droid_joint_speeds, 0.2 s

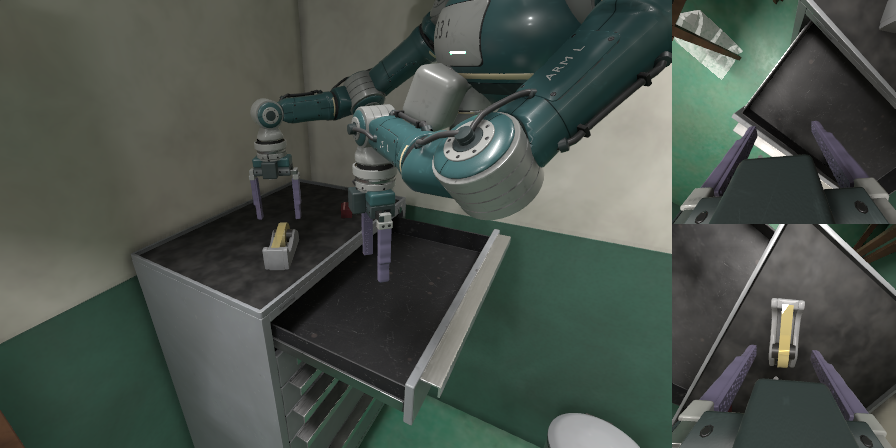R joints 41 34 -38 65 47 -89 -61, 392 -288 1071, 0 0 -100, 96 -26 0, 80. L joints 47 8 -81 98 48 -96 84, 241 -10 1079, 0 0 -100, 0 -100 0, 80. Torso joints 843. Camera 400 506 1405, -16 -89 -43, -98 20 -5

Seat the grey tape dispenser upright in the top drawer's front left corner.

[0.04, 0.06, -0.01, 0.13, 0.06, -0.10, 0.06, 0.00, 0.06, 0.00, 0.04, 0.09, 0.07, -0.10, 0.05, 0.00, -0.077]
